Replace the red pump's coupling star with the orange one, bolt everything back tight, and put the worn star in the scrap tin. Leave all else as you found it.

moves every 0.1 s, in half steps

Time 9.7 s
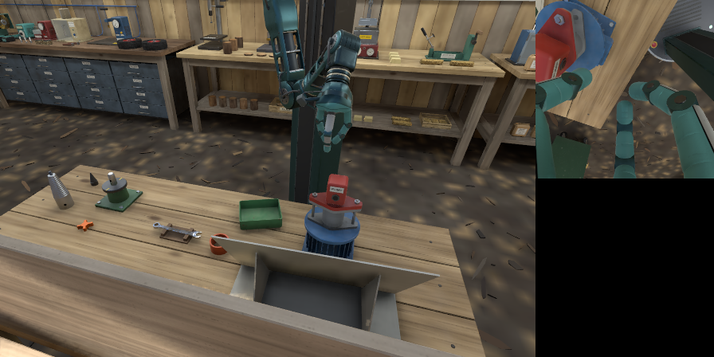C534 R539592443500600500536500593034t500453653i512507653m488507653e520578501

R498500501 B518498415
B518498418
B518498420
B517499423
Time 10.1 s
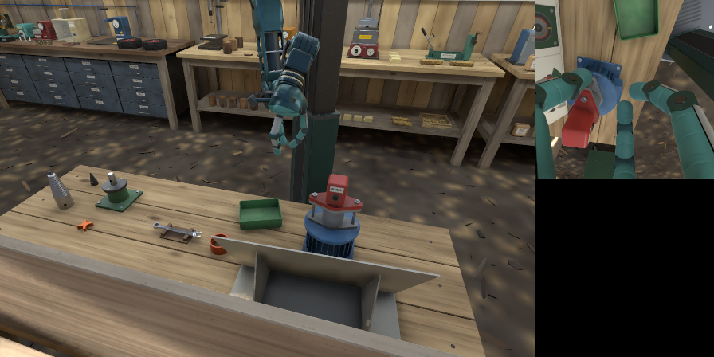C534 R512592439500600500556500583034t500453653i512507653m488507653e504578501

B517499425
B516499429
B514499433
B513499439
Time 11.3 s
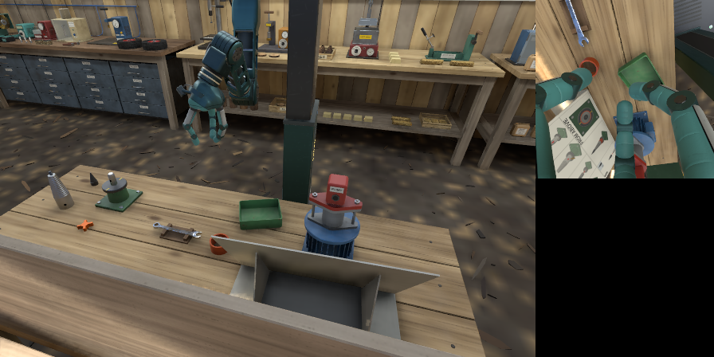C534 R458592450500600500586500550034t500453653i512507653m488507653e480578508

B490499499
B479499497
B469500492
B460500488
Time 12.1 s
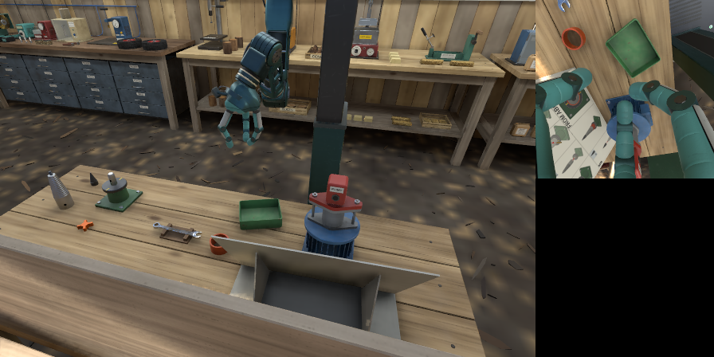C534 R486592445500600500588500548034t500453653i512507653m488507653e509578502

B433501487
B431501486
B432501487
B433502487
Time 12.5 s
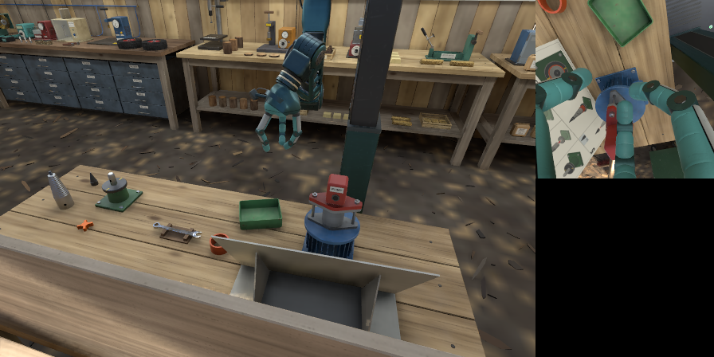C534 R509592440500600500589500545034t500453653i512507653m488507653e537578495

B437502488
B442501491
B449501494
R496500501 B457501493
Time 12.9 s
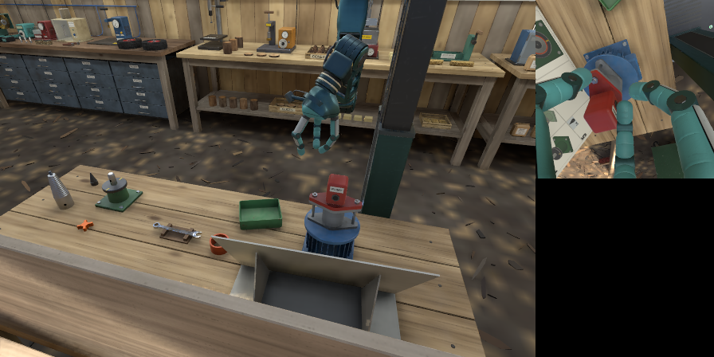C534 R534592433500600500591500542034t500453653i512507653m488507653e561578489

B465501494
B474501497
B484501499
hold
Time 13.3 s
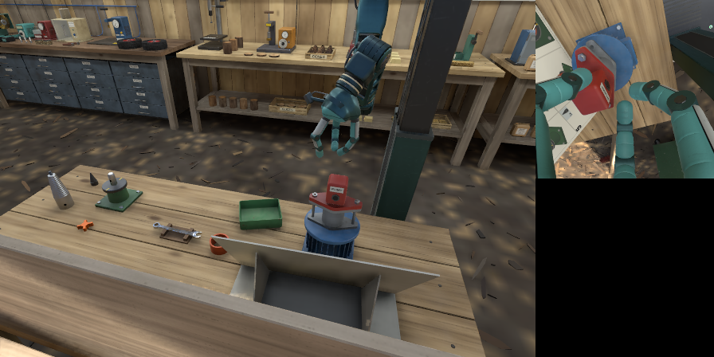C534 R545592430500600500592500540034t500453653i512507653m488507653e571578485

hold
hold
hold
hold
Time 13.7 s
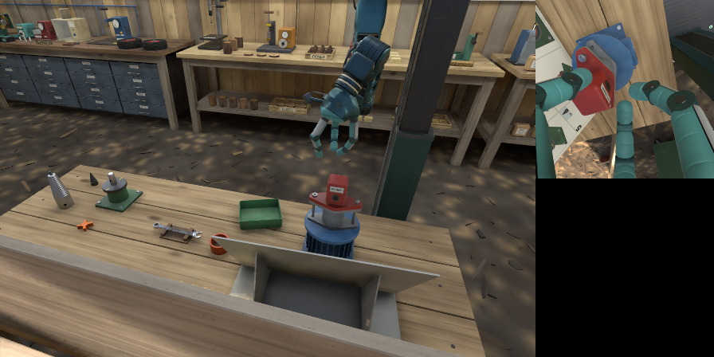C534 R544592430500600500591500540034t500453653i512507653m488507653e571578485

hold
hold
hold
hold
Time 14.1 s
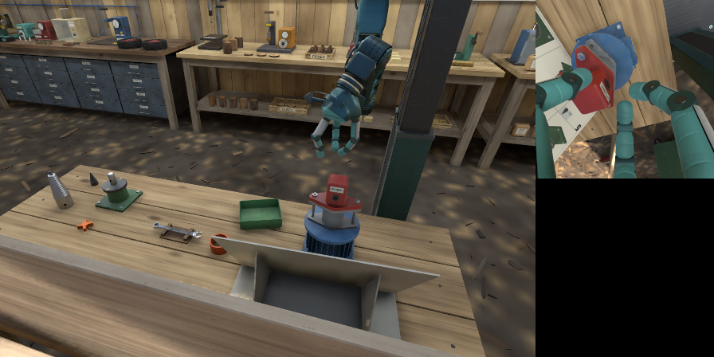C534 R544592430500600500591500540034t500453653i512507653m488507653e572578485

R484518494491532479500 B500500500
R471536486481564460500
R463544484478578452500
R464544486479580454500
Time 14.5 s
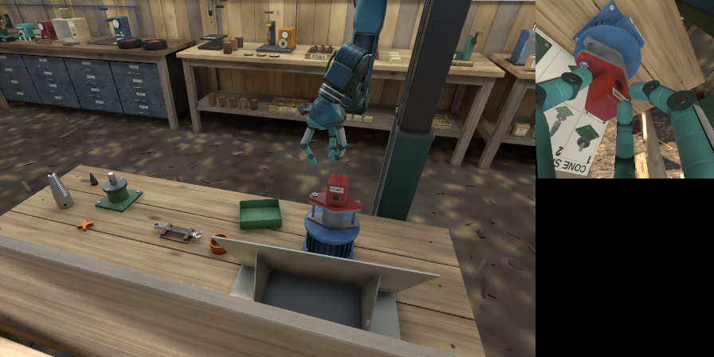C534 R540598427521597485598480505034t500453653i512507653m488507653e566578486

R467544486480582456500
R470544487482582454500
R473544484483582456500
R475542483487582458500
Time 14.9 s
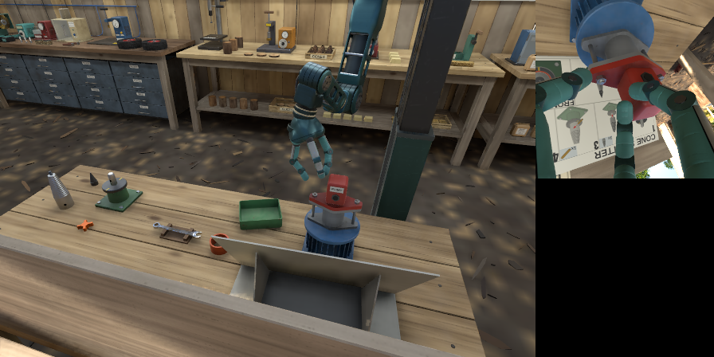C534 R534606424534585458578450461034t500453653i512507653m488507653e562579490

R478544478491584458500
R485542477495578460500
R490526485498550475500
hold
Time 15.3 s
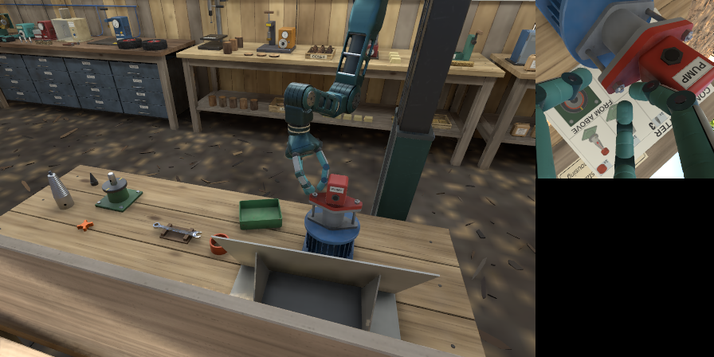C534 R530615419525572435526430433034t500453653i512507653m488507653e561579493

hold
hold
hold
R502508499500500500500
R503516501
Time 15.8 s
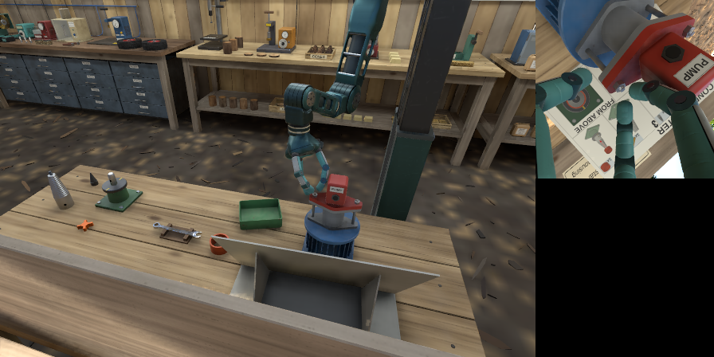C534 R530616418525572435525430433034t500453653i512507653m488507653e561579493

R501520502
R500518500500496500500
R496512498500468500500
R492506496500440500500
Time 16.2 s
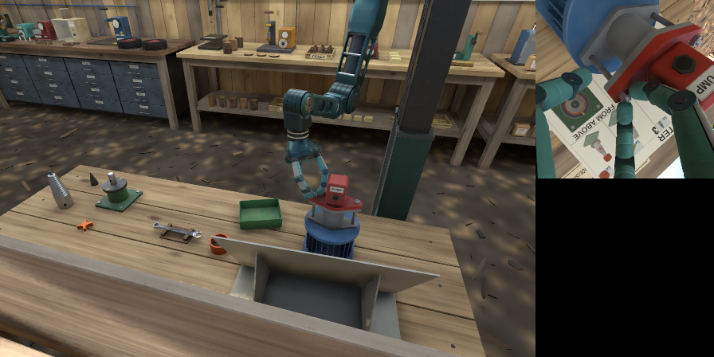C534 R530619418531572437531430436035t500453653i513507653m487508653e560579492

R488504493501426502500m502499499
R488504493501424502500i497498499
R490504492501422502500i496497498m503499499
R493504493501422502500i493496497m501500500
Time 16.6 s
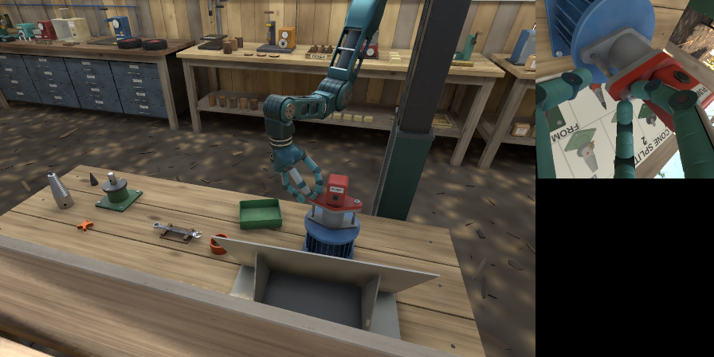C534 R529619417557571459558430458035t500453653i514508653m488507652e549572481

R497504492501424502500i491495496
R496504491501424502500i490494495m499500500
R498504489501424502500i489493494
R499504488499424503500i489494494m501499500
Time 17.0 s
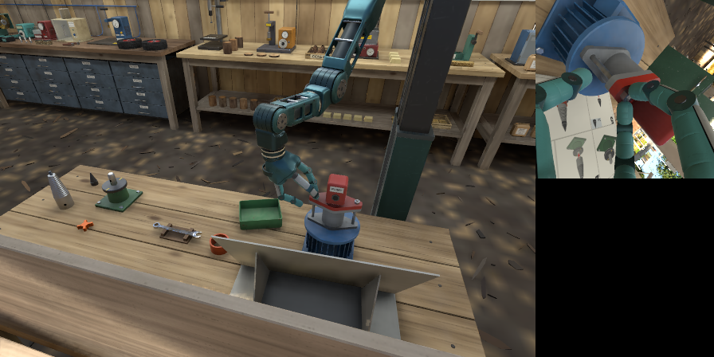C534 R528619417570571501571430500034t500453653i511507652m487508653e542561467

R503504486498422501500m502499499
R503502486498428501500i492495496m504498499
R501492490499454503500i494496498m504497498
R498482494i496497499m505497498
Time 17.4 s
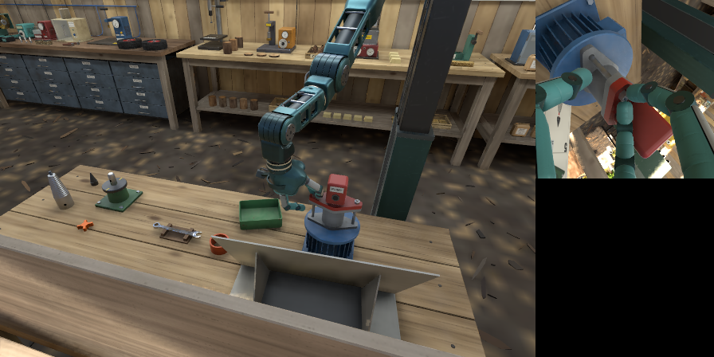C534 R529618416562572533563430533030t500453653i509505651m488507652e540549456

R501486497i500500501
Ri505503503m499500501
R501498502i505503502m497501501
Ri504502501
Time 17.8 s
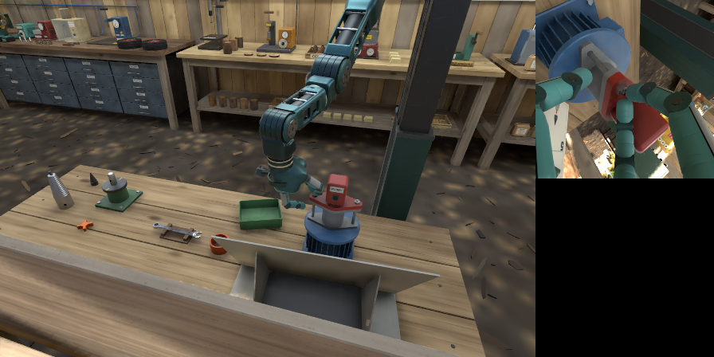C534 R529616415561572533563431534030t500453653i510506652m490506652e541550456

hold
hold
hold
hold
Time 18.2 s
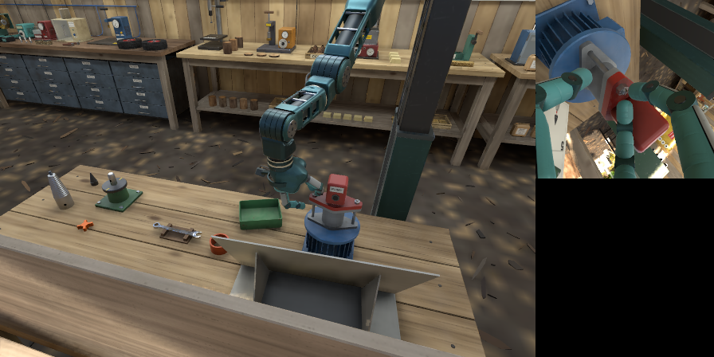C534 R529616415561572533563431534033t500453653i512507653m488507652e541550456

hold
hold
hold
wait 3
R498500508500548500500
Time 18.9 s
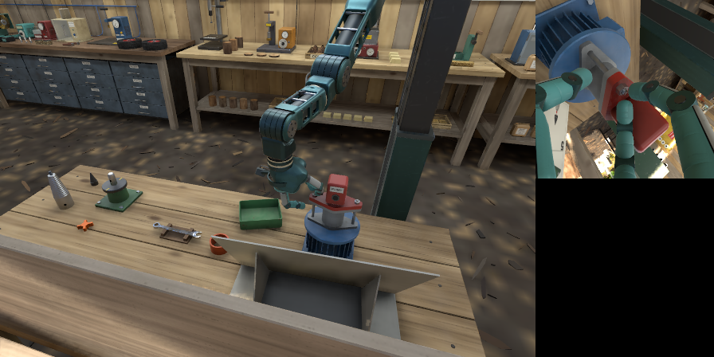C534 R529616415561572533563431534033t500453653i512507653m488507652e541550456

R497500517500594500500
R498500523499614498500
R502498521499616498500
R508500519501614497500
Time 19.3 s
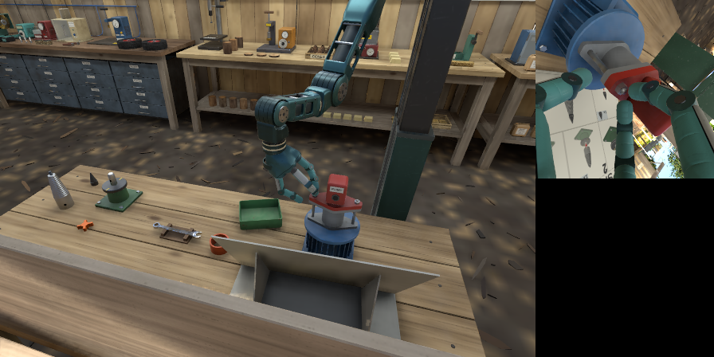C534 R528616417567572481570431481033t500453653i512507653m488507652e545567475

R512502514502614499500
R512504511502614499500
R514508510501608497500
R509514506499568498500
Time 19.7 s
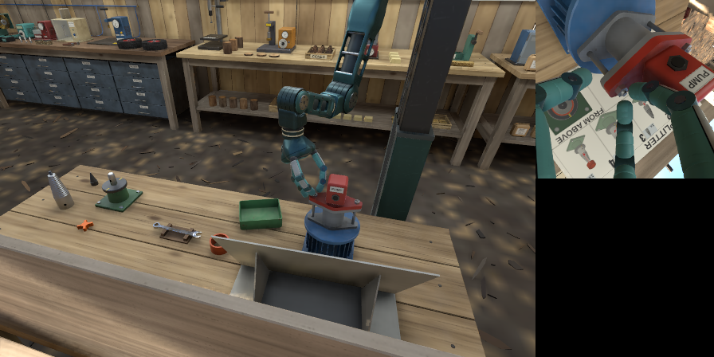C534 R530617419531572438533431436033t500453653i512507653m488507652e560578491

R501516502500520500500
R492512496500472500500
R488508493502440499500
R489504491502424499500
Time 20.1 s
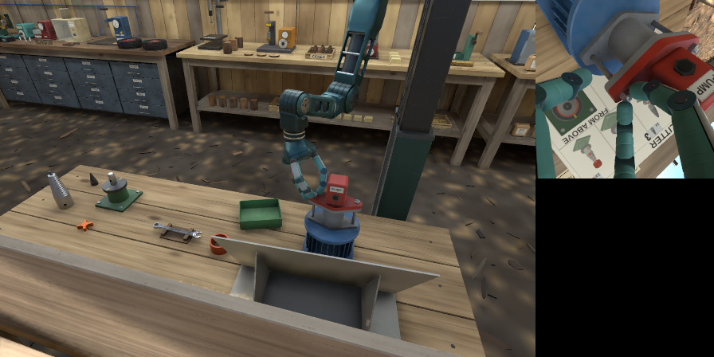C534 R529619418538572442540430440035t500453653i513508653m487508653e558577490

R490504492502422499500m502499500
R493504493500422500500i497498499m502499500
R494502494501424502500i494497498m501500500
R494502492501422502500i493496497
